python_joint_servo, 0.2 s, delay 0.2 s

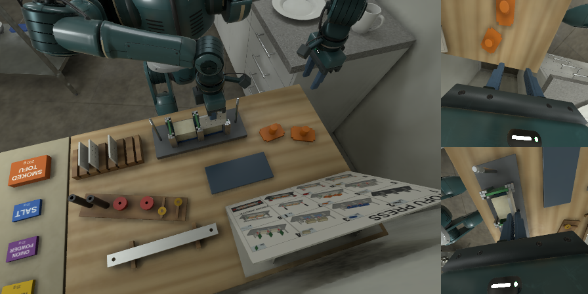R joints 117 6 -107 87 -62 79 -16, 428 33 146, 0 -1 -100, 100 0 0, 4. L joints 129 68 -115 106 -74 98 -53, 410 349 181, 0 1 -100, -100 0 0, 42. Torso joints 392. Base. Camera 794 -44 669, -44 12 -89, 28 96 -1
right.servo_j([2.040, 0.113, -1.871, 1.523, -1.083, 1.383, -0.277])
right.gripper.move(0.004)
left.servo_j([2.251, 1.182, -2.004, 1.855, -1.286, 1.703, -0.932])
left.gripper.move(0.042)
torso.move(0.392)
base.move(0.000, 0.000, 0.000)

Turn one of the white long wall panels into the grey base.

right.servo_j([2.016, 0.116, -1.886, 1.540, -1.106, 1.351, -0.268])
right.gripper.move(0.000)
